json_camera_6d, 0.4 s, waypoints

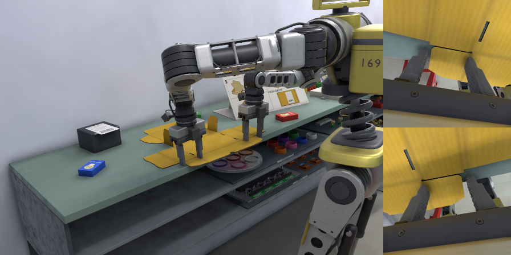R 224 30 1374, 1 96 27, 79 -18 58, 61. L -1 100 1212, 12 93 35, 78 -30 54, 60. Base. Camera 487, -7 -95 -31
{"right": {"position": [0.224, 0.030, 1.374], "rotation": [-0.610, -0.209, 0.764, 0.792, -0.178, 0.584], "gripper": 0.061}, "left": {"position": [-0.001, 0.100, 1.212], "rotation": [-0.612, -0.210, 0.762, 0.782, -0.304, 0.544], "gripper": 0.060}, "base": [0.000, 0.000, 0.000]}

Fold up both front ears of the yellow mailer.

{"right": {"position": [0.215, 0.034, 1.368], "rotation": [-0.611, -0.205, 0.765, 0.792, -0.173, 0.586], "gripper": 0.060}, "left": {"position": [0.008, 0.099, 1.219], "rotation": [-0.612, -0.209, 0.763, 0.781, -0.310, 0.542], "gripper": 0.060}, "base": [0.000, 0.000, 0.000]}
